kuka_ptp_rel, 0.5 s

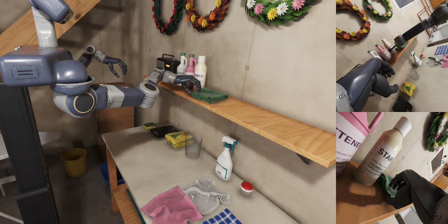R joints -20 83 -66 32 -9 -87 83, 732 4 499, 51 -36 -78, 64 -45 62, 28, tips 15 25 124, 21 68 125, 4 69 125, -13 69 122, -27 71 110. L joints -89 -65 138 100 111 -87 -34, 405 369 551, 36 -30 -88, -68 57 -47, 29, tips 15 -25 124, 21 -68 125, 4 -69 125, -13 -68 122, -27 -71 109. Torso joints 826. Base. Camera 40 -860 794, 47 80 -37, 87 -50 3

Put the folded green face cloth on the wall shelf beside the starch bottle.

R: PTP_REL {A1 0.85, A2 0.06, A3 -1.14, A4 -0.34, A5 -1.83, A6 1.34, A7 0.72}
R: GRIP(28.3)
